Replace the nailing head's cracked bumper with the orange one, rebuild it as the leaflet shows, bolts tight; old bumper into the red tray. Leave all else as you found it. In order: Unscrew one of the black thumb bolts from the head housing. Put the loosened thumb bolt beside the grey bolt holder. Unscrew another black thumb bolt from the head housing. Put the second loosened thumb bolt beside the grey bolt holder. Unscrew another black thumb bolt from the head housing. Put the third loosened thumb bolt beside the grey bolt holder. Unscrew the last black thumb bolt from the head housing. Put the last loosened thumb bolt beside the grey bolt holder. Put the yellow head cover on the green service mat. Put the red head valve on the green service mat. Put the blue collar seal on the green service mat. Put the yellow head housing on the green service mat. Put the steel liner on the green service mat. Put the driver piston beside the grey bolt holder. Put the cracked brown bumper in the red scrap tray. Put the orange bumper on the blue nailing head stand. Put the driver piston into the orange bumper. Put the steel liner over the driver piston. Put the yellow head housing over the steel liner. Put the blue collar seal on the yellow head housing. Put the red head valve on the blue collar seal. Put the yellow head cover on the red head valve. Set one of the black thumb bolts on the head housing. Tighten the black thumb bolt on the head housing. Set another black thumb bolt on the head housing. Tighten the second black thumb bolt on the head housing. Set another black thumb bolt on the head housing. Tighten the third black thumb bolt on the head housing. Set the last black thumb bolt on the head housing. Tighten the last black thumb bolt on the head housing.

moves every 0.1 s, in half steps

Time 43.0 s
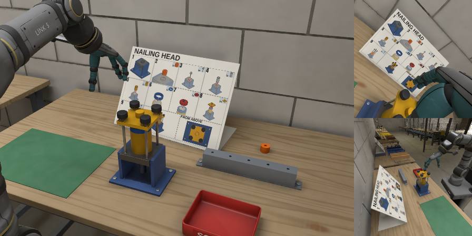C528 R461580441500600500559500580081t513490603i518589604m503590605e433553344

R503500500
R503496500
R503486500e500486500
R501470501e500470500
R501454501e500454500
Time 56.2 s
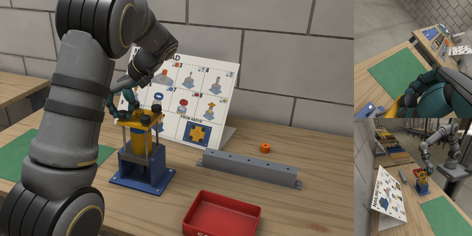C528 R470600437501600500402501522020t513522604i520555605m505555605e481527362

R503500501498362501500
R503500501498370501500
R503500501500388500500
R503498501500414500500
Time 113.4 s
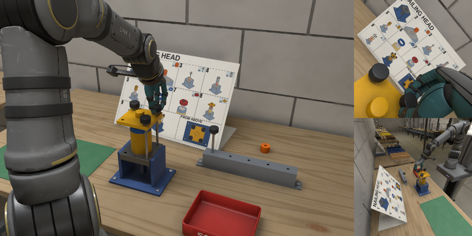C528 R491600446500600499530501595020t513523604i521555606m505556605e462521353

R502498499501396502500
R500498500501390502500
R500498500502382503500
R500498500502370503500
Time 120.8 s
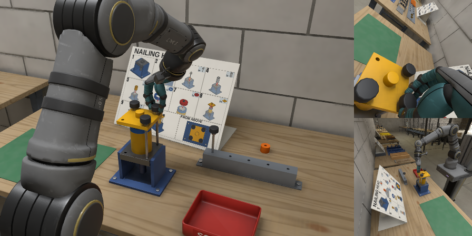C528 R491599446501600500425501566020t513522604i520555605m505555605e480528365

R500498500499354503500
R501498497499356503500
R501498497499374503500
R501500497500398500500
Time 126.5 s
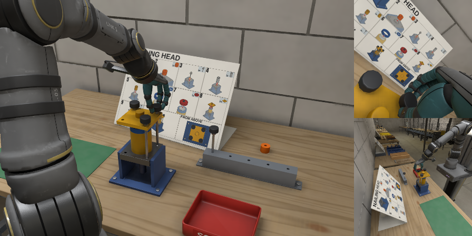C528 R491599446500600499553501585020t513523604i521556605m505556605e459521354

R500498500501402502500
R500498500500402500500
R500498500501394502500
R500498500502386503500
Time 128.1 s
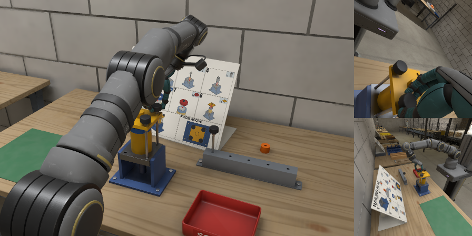C528 R491599446500600500408500460020t513522605i521555605m505555605e487556386

hold
R502498499500514500500t501514496i498492498m500495498
R502498499500532500500t500505499i499497500m500498500
R502498499500570500500t500499500i500501500m500501500
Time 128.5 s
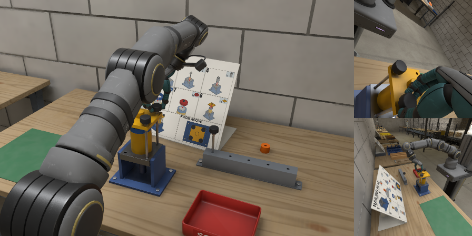C528 R491599446500600500406500466021t513522605i521555606m506556605e487553385

R500498500500604500500i500501500m500501500
R502498499500630500500t501498500i500502500m500502500
R501498497500638500500t501498500i500502500m500502500
R501498497500640500500t501496500i500504500m500504500e445406409
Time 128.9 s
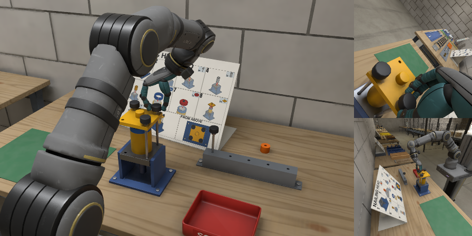C528 R491599446500600500405500533026t513519605i521558606m506558605e485535372

R501498497500640500500m500503500
R502498499502640499500t500498500
R503498498502636499500
R503500498502624499500t500501500
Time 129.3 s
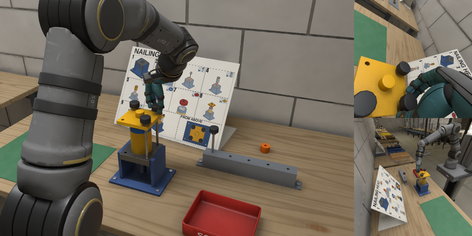C528 R491599446500600499452501588032t513516605i521561606m506560605e474523357

R502500499502610499500
R501498502502600499500i499500500m500501500
R499498503502594499500
R498498504502592499500
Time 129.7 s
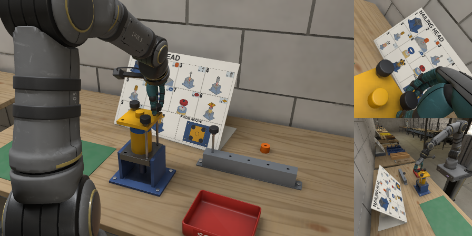C528 R491599445499600499523501597031t513517605i520561606m506561605e467520352

R500498504501596497500
R502498503499610498500e411524539
R505494504500624496500
R502492503500636496500
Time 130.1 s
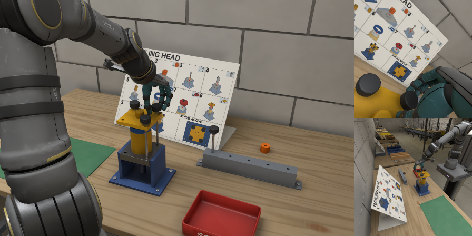C528 R491600446497600499569502572031t513517605i520561606m506561605e454523357

R500492504499640494500
R499496503500640496500
R499500503498638497500
R500502500499638498500
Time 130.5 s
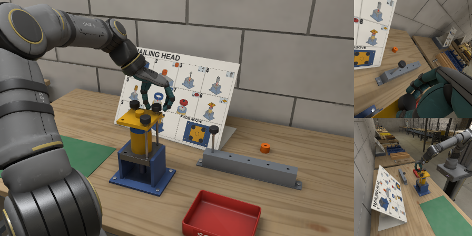C528 R491599446499600501599501488031t513517605i520561606m506561605e443537372

R500502500497634499500
R499502498496618500500
R499502498496594500500
R501502497497558502500
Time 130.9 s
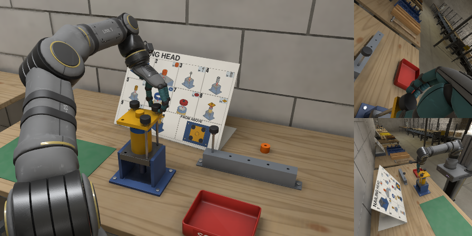C528 R491599446501600501566500425031t513517605i520561606m506561605e453554388

hold
hold
R499500498
hold
Rt499504500i500495500m500497500
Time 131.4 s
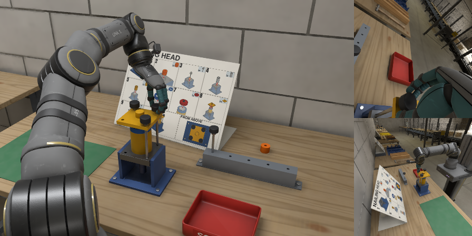C528 R491599446500600500557500418031t513517605i520561606m506561605e457557390

Rt499506500i500493500m500495500
R502498499500498500500i500493500m500495500
R502498499500492500500t500506499i500497499m500495500
R502498499500482500500t500501499m500495500
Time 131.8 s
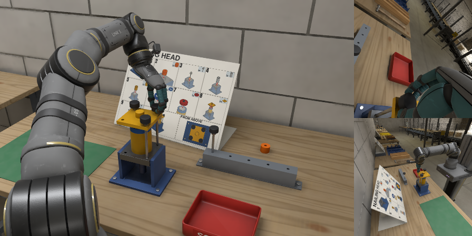C528 R491599446500600500558500418023t512521605i520556606m506557605e456556390

R500500500500460500500t500503499i500496499m500499500
R502498499500434500500t501509498i499492499m500497499
R501498502502400499500t501516496i499490498m499495497
R503498501502374499500t501518495i498489497m499493497
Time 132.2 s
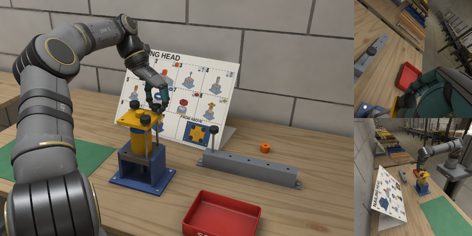C528 R491599446500600500577500436022t513521605i520556606m506556606e448548383

R502498499500358500500
R502498499500352500500
R502498499500352500500
R501500497500354500500
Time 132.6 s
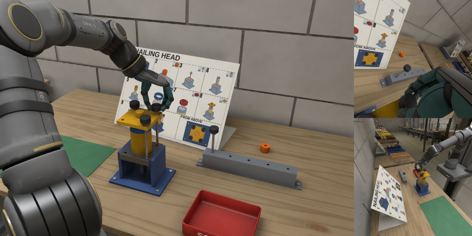C528 R491599446499600500597501524020t513522605i520555606m504555605e445531365

R499500498500362500500
R499502498501372502500
R501500497501384502500
R502500499503394501500
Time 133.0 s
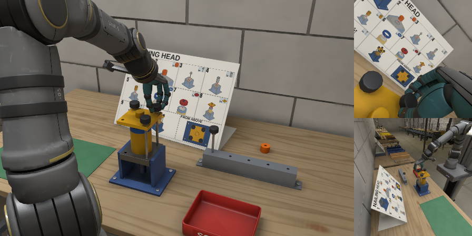C528 R491599446499600499552501585020t513523604i520556606m504556605e460521354

R502498499502400499500
R502500499502400499500
R502498499501394502500
R502498499501384502500
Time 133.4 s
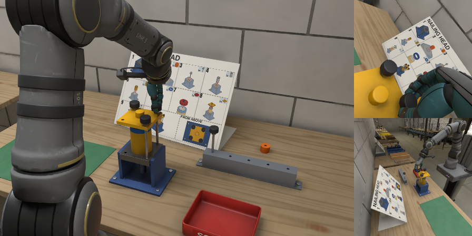C528 R491599446501600499495501600020t513523604i520556606m504556605e470521353

R501498502502372503500
R501498502502362503500e557550575
R501498502500356504500
R501498502499352503500t500516495m501493497
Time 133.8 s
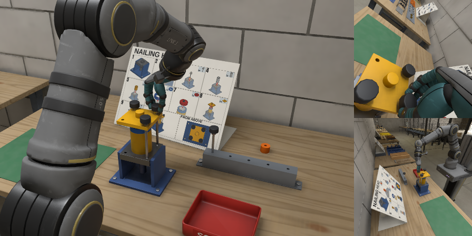C528 R491599446501600500426501567020t513522605i520555606m504555605e480528364

R500498500499352503500
R502498499501356502500
R502498499501374502500
R502500499500398500500
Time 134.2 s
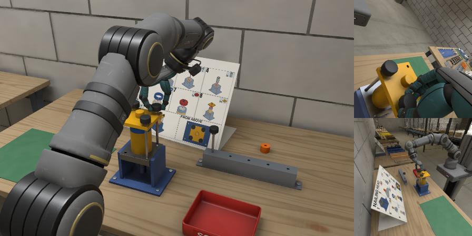C528 R491599446500600500401500488020t513522605i520555606m506555605e488546380

R502500499498436501500
R502500499498468501500
hold
R502498499500498500500t499515496i499491497m500495498
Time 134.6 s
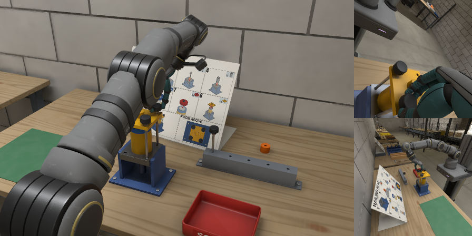C528 R491599446500600500408500461020t513522604i520555606m506555605e488556386

Rt499512497i499492498m500496499
R500498500500502500500t499509498i499494498m500497499
R500498500500514500500t500503500i499498500m500499500
R500498500500532500500t501500500i499500500m500500499
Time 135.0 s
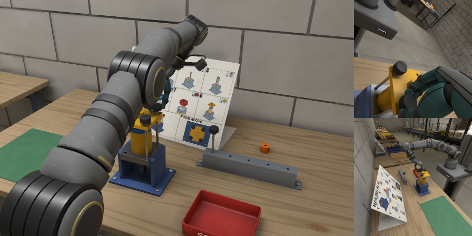C528 R491599446500600500407500462022t512521605i520555606m506556605e488555386

R500498500500568500500t501499500i500501500m500501500
R500500500500602500500t501499500i500502500m500502500e487394430
R502498499500628500500t501498500i500502500m500503500
R503498498500638500500t501496500i500506500m500504500
